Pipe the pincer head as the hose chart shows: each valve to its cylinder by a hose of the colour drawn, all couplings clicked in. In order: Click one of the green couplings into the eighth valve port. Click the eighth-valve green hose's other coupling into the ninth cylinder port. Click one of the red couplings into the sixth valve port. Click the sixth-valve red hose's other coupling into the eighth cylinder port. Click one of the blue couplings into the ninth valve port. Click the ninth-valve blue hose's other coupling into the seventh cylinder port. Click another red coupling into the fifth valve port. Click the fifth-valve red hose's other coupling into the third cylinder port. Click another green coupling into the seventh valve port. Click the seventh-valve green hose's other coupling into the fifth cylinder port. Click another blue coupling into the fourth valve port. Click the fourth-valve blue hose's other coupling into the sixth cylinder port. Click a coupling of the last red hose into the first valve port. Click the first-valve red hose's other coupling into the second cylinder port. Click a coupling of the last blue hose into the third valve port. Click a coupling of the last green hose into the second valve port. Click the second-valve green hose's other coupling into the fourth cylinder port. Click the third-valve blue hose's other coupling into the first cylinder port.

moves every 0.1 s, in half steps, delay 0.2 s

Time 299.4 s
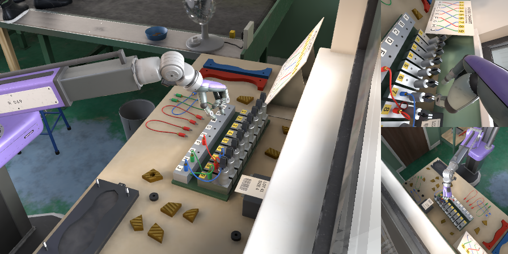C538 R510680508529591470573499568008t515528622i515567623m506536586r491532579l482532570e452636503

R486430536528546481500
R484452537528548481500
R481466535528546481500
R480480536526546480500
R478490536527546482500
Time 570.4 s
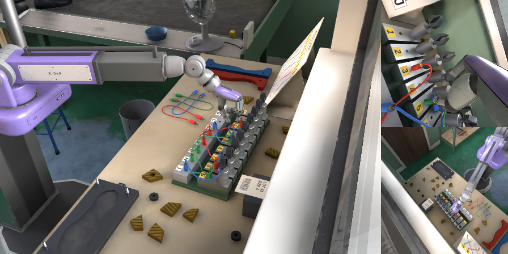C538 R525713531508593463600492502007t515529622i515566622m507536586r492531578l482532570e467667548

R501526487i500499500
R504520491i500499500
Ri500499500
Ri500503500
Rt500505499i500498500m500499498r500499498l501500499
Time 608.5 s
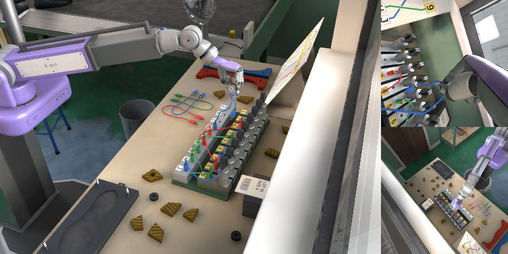C538 R525683531513591461599490509000t518550621i516559622m506533578r492529564l483531557e467643547

hold
hold
hold
hold
hold
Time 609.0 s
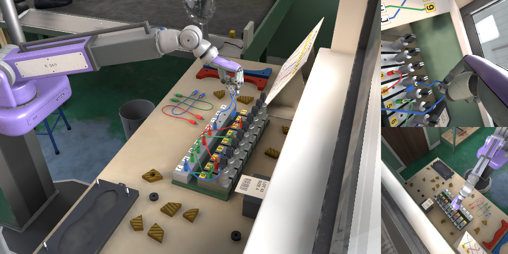C538 R525683531513591461599490509000t518550621i516559622m506533578r492529564l483531557e467643547

R483492506502500500500
R467486516506500501500
R449482526513498501500
R436482533519496502500
R425484538525494502500
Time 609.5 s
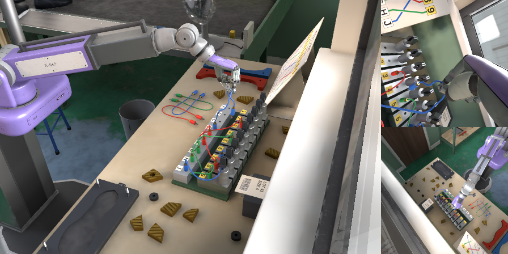C538 R520681534513593465599490509000t518550621i516559622m506533578r492529564l483531557e462641549

R421488541530494503500
R421496541532492507500
R421502539537490508500
R421510539539490508500
R423516538541490507500
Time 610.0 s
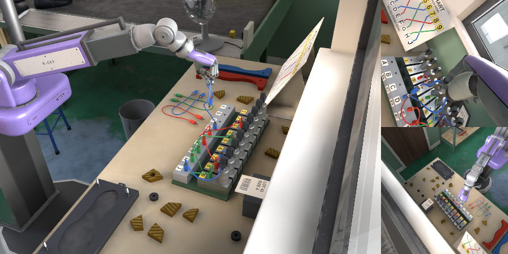C538 R499680546510599492599491513000t518550621i516559622m506533578r492529564l483531557e445638547

R426526537541490509500
R428534537541490509500
R432542536539490510500
R435548531535490508500
R441556528530492507500
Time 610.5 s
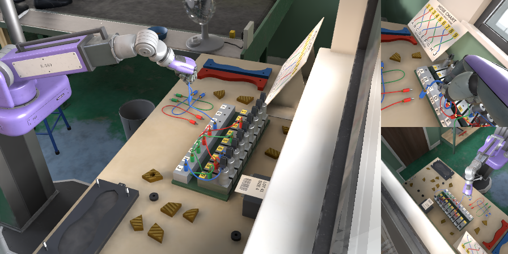C538 R482688557503597525598492518000t518550621i516559622m506533578r492529564l483531557e430646542

R446560525526494506500
R457558520517496504500
R470552513511498504500
R481542506
R488532501
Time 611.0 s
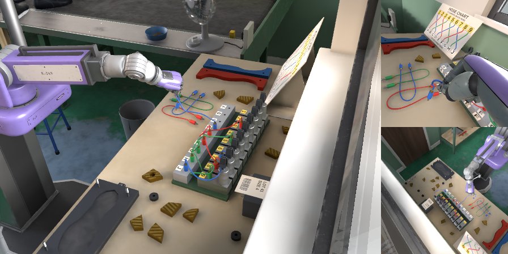C538 R471702563498591541598493521000t518550621i516559622m506533578r492529564l483531557e422661540

R494516499
hold
hold
hold
hold
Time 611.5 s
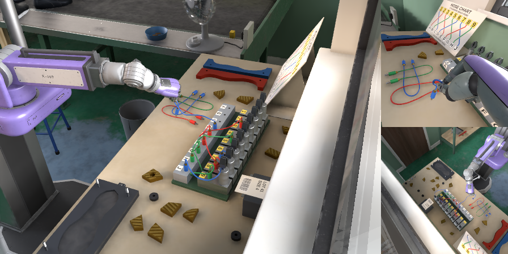C538 R470706563498591541598493521000t518550621i516559622m506533578r492529564l483531557e420665540

hold
hold
hold
hold
hold
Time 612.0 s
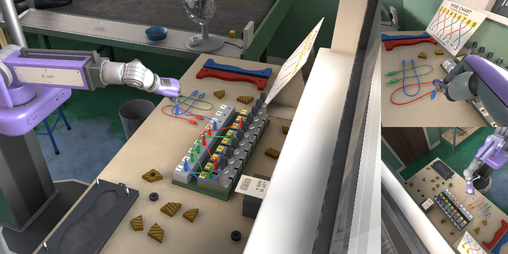C538 R470706563498591541598493521000t518550621i516559622m506533578r492529564l483531557e420665540

hold
hold
hold
hold
R495512489
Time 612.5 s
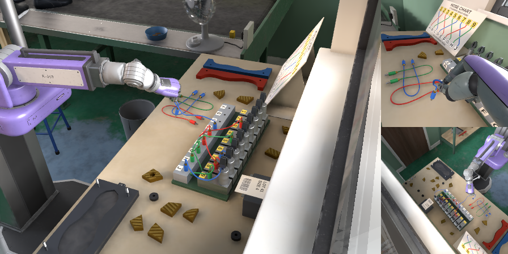C538 R470706563498591541598493521000t518550621i516559622m506533578r492529564l483531557e420665540

R491524477
R488534466502500500500
R487538462504500501500
R488538456504500501500
R490536455506500501500
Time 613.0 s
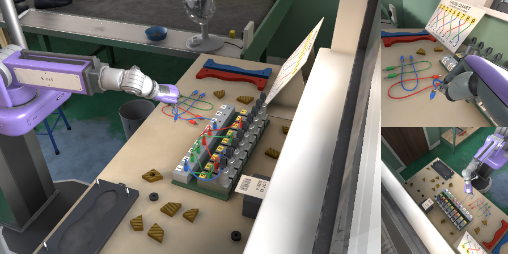C538 R468712557498590543598493521000t518550621i516559622m506533578r492529564l483531557e419670535

R491532453506500501500
R493532450507498503500
R495530450505498503500
R497530449504500501500
R499530449504500501500
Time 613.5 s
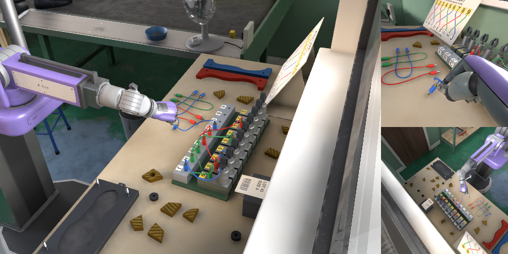C538 R467721546496588548598493521000t518550621i516559622m506533578r492529564l483531557e419678523

R499530449504500501500
R500528447504500501500
R501526449504500501500
R502522454504500501500
R501518461504500501500
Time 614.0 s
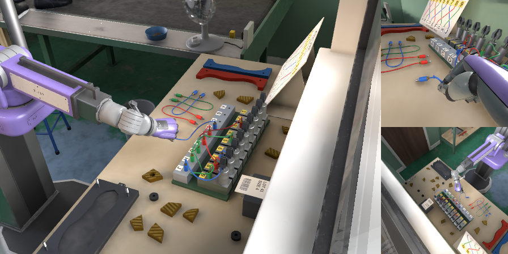C538 R467728533495586551598493521000t518550621i516559622m506533578r492529564l483531557e421686511

R499510478
hold
hold
hold
hold
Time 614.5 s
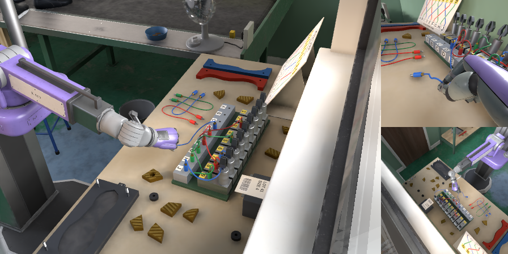C538 R467731528495585553598493521000t518550621i516559622m506533578r492529564l483531557e422688506

hold
hold
hold
R491504498500504500500
R483510498500506500500
R477514497500510500500
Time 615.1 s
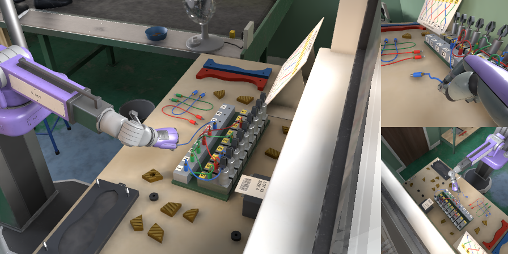C538 R467731528495585553598493520000t518550621i516559622m506533578r492529564l483531557e421688506

R477512497500510500500
R477512497500510500500
R479512499500508500500t506540467i510457473m500499497
R487508499500506500500t503528479i507467483m500500499r500500502l500500502
Rt499501496i502489497m500501503r500499506l500500508
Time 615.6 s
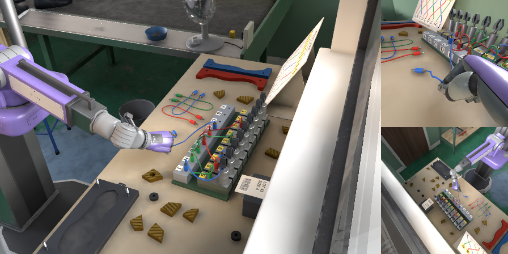C538 R462735528499584553599493512000t518550621i516559622m506533578r492529564l483531557e414691508

Rt497481501i499506501m500503506r499501509l500501512
R498498498t497478501i499510501l500501507
Rt496478501i498513502r499501504l500501503
Rt499490501i499507501m500501504r500501503l500501502
Rt500498500i500501500r500501503
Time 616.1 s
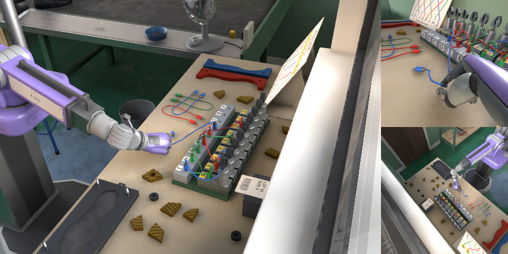C538 R461735527500585553599493511003t516532622i516564622m506536583r491530574l482531566e413692508

Rt500502500i500498500m500500502l500501502
R498492500t500502500m500500501r500501502l500501504
R498482500
R498466500l500500502
R500454502l500500501
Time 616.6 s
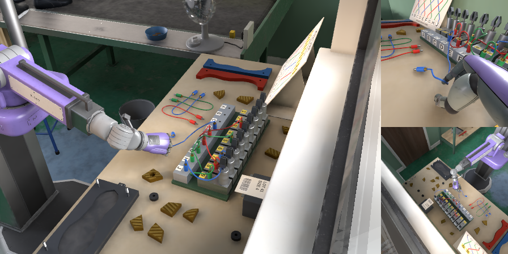C538 R461734527500585553599493510010t515528622i515568623m506536586r491531578l482533570e413690508

R502452510
R504458519
R504476516
R502490508
hold
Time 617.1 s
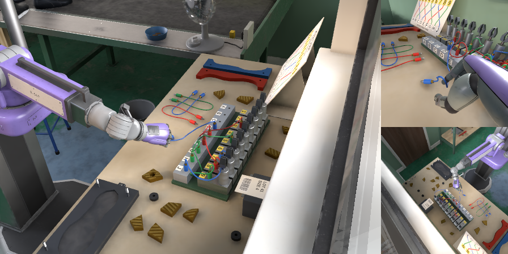C538 R462724530500585553599493511009t515528622i515567623m506536587r491531578l482532570e413682511

hold
hold
hold
hold
R500506498
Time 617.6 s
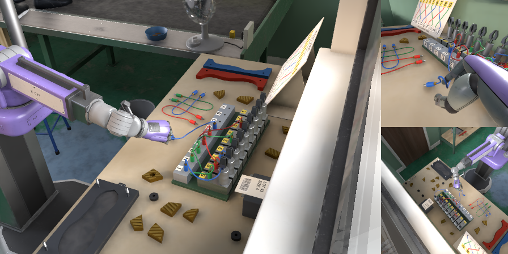C538 R462724530500585553599493511009t515528622i515567623m506536587r491531578l482532570e413682511

R503514495
R508514492
R513506487
R515492484
R515484484
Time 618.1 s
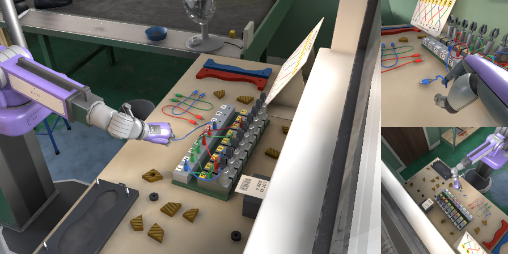C538 R463727529500584554599493511009t515528622i515567623m506536587r491531578l482532570e415685509

R508486492
R503494497
hold
hold
hold
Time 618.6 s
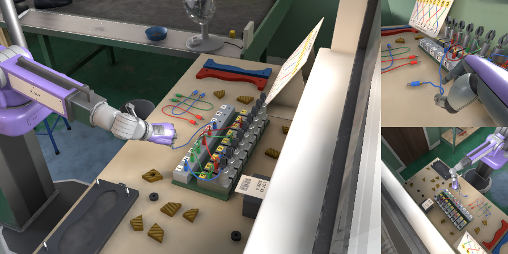C538 R466725527500585553599493511009t515528622i515567623m506536587r491531578l482532570e418683507

R502492508502494502500
R509486514507486505500
R521486522510476508500
R531492526512468509500
R536500531515464511500
R538510532517464511500
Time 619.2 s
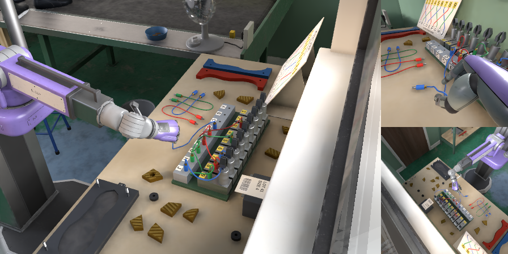C538 R469722531488581557597497525009t515528622i515567623m506536587r491531578l482532570e428682505

R533520529517466511500
R527526527514468509500
R515528521510476506500
R506524515507486505500
hold
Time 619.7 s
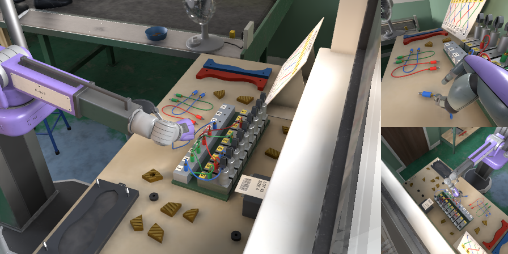C538 R476728539465572560586500551009t515528622i515567623m506536587r491531578l482532570e449690503

R498504500
hold
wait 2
R483512522505500493500
R469528544508498488500
R468534548506498490500
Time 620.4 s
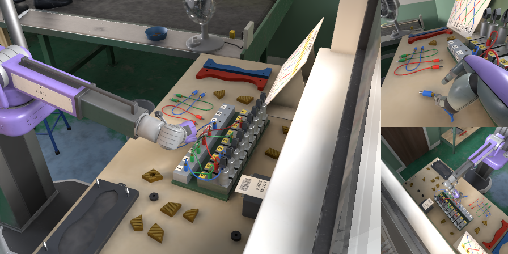C538 R476730540463570560585500553009t515528622i515567623m506536587r491531578l482532570e449694504

R476530536t500502500i500497500
R485526522
R491522512t501507498i501493499m500499499r500500498l501500499
R495520505t500502500i500499500m500500501r500500499l500500501
R498520500t500504499i500496499m500500499l501500500
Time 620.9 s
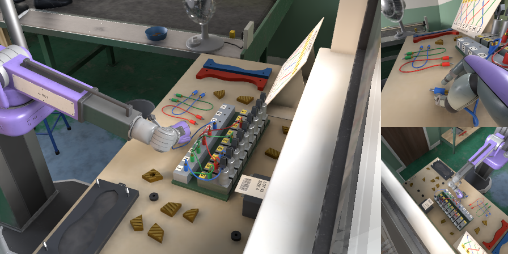C538 R470738549466570563584493553006t515529622i515565623m506536587r492531578l482532570e443701511

Rt498498501i500502500m500500501l500500501
R498510500i500499500
Rt495500501i499501500
Rt495501501i499501500
Ri499503500
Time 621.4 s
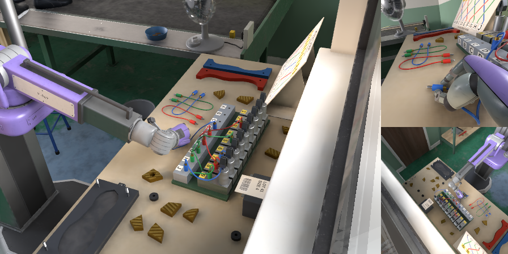C538 R470740549466570563584493553000t520534621i516563622m506536587r492531578l482532570e443703511

Rt495497501i499502500
Rt495501500i500497500m500500499l501500500
Rt496506498i501491499m500499496r500499496l501500497
Rt496509497i501488498m500498496l502499496
Rt496510497i501487497m500498496r500499496
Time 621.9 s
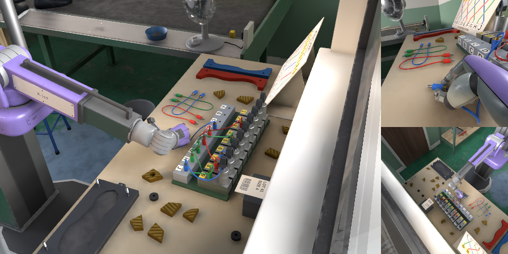C538 R470740549466570563584493553000t520536621i516563622m506536586r492531578l482532570e443703511

Rt496511497i501487497m500498496r500499496l502499496
Rm501498496r500499496l501499496
Rm501499496r500499496
R498510500t497511496m501499496r500499496l501500496
Ri502487496m500499496r500499496
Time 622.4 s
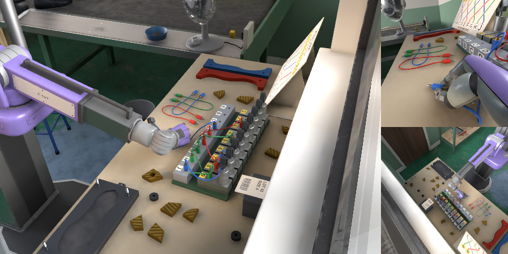C538 R470740549466570563584493553000t520537621i516561622m507533580r492530572l483530563e443703511

R498508500m500499496r500499496l501500497
R498506500m500499496r500499496l500500498
R498502500
R498498500m500500497r500500497l500501498
R498486500
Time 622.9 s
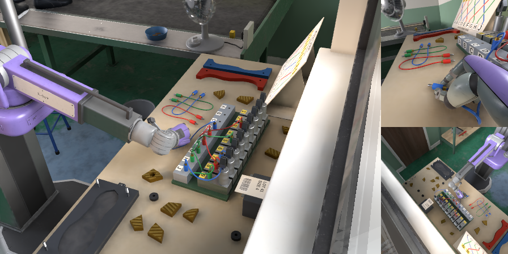C538 R470740549466570563584493553000t520537621i516561622m507531574r492528566l483530558e443703511

R498468500
R500446498t498508497i501491498m500501498r500501498
R499428496t499505499i501495499m500501499l501500501
R503414493494500493500m500501501r499501500l501500503
R506400490482498484500t500506498i501493498m500500503r499501501l501500504
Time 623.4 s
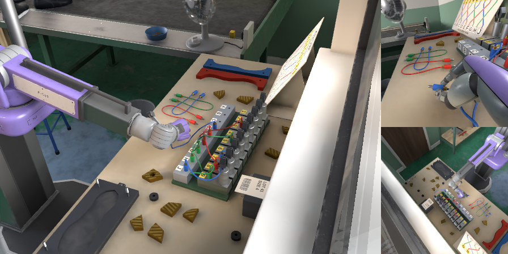C538 R470730549466570562584494553000t517537621i516562622m507532571r492529564l483531557e443695511

R506416490479496482500t501508497i501492498
R503452495t501510496i501491498m499500500r500500498l500500501
Rt501511496i501490498m500500498l500500499
Rt501506498i501494499
Rm500500501r500500499l501500501
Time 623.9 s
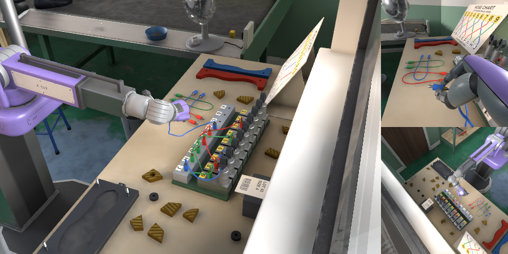C538 R472715547472580554583491556000t518537622i516562622m507533573r492529566l483531558e442678513

Rm500500502l501500503
Rt500506498i501495499m500500503r500500501
R498488498497498497500t500507498i501494499
R500470498490498490500t500507497
R503452495479496482500m500500499r499500498
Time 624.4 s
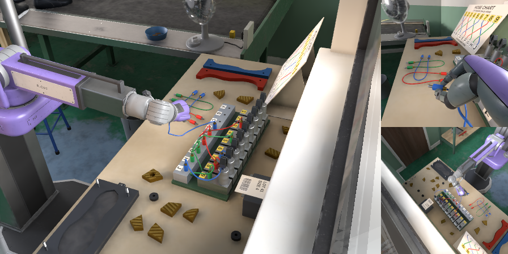C538 R472715547472580553582491556000t519536622i516561622m507533575r492529567l483531559e442678513

R508440492472494476500t500508497
R517434484467492471500l501500500
R525434476462492468500
R532440470457492465500
R535450465457492463500t501508497i501493498
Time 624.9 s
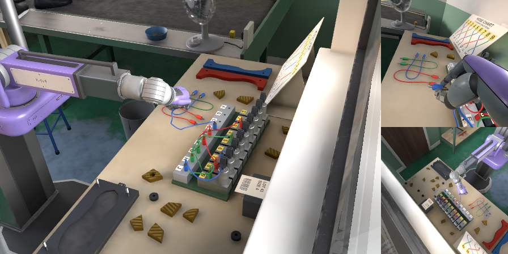C538 R476701543489595531577489563000t519537622i516561622m507533574r492529567l483531559e440660518

R539460462457490463500t501510496i501491498m500500498r500500497
R542470460457490463500t501511496i501489498l500500499
R548478458456490461500t501513495i502488497m500500497r500500497
R553488455456490461500t501514494i502487496r500500497
R561500451457492463500t501516494i502485496l501500499
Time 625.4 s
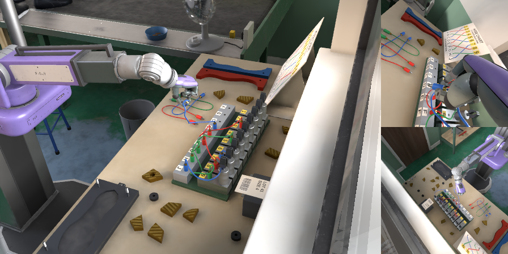C538 R488692533519598494568491573000t520537621i516561622m507533572r492529565l483531558e439649522

R572510447454492461500m500500499
R578530447457492463500t500515494
R583552448459492464500
R572570457467492471500
R554580467479496480500
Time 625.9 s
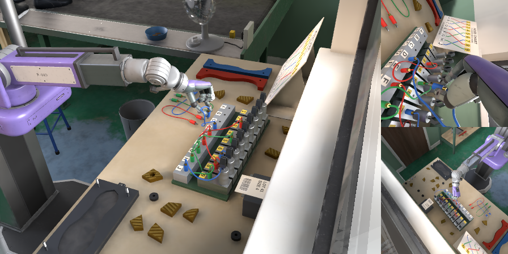C538 R508696519549579463560499580000t521537622i516560622m507533570r492529564l483531556e445657522

R534580478490498490500
R520572487
R511560493
R505548497t497516494i503484495
R502532498t496513495i502486496
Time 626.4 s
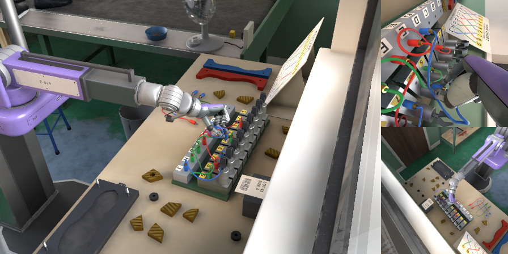C538 R517714514557570457559502581000t521537622i516560622m507533570r492529564l483531556e451675520

Rt495508497i501491498
Rt496507497i501492498m500500501l501500501
R498498498498500500500m500500502r499501500l501500502
Rl501500503
Rm500500502
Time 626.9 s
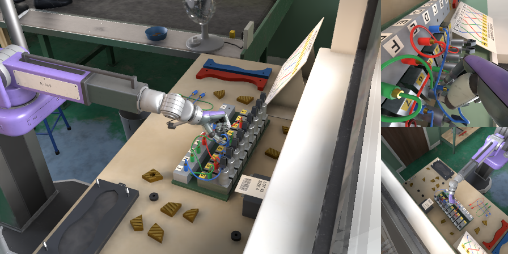C538 R518719513557570457559503581000t516536622i516560622m507533571r492529564l483531557e452678519

R498498500
R496502501509500496500
R494508499526500486500
R493512495531500483500
R495508495r500500499
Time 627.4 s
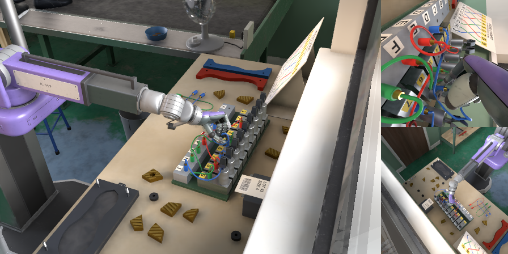C538 R518720514559571462559495581000t515536622i516560622m507533573r492530565l483531558e450681518

R498506498507500496500
R500504500
hold
R498502498
hold
